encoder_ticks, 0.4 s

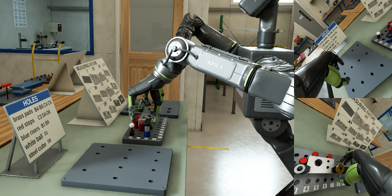R joints 124 13 -123 115 79 -76 126, 450 -55 89, 0 0 -100, 89 -45 0, 42, tips 13 18 124, 25 75 126, 5 75 126, -10 41 58, -22 40 52. L joints 83 89 -66 117 85 -70 20, 422 385 156, 0 0 -100, -99 17 0, 28, tips 15 -17 124, 15 -77 125, 6 -43 75, -10 -40 66, -22 -39 60. Torso joints 408. Base. Camera 296 1172 399, 14 -96 -22, -99 -15 2
3460,2194,653,3352,2949,1188,3482,42,13,18,124,25,75,126,5,75,126,-10,41,58,-22,40,52,2993,3060,1298,3382,3020,1248,2274,28,15,-17,124,15,-77,125,6,-43,75,-10,-40,66,-22,-39,60,408,0,0,2048

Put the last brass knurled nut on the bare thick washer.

3486,2259,654,3358,2952,1195,3404,46,14,16,124,24,77,125,5,77,126,-10,41,64,-21,39,58,2994,3059,1298,3382,3019,1247,2275,28,15,-17,124,16,-78,125,6,-43,75,-10,-40,66,-21,-39,60,408,0,0,2048
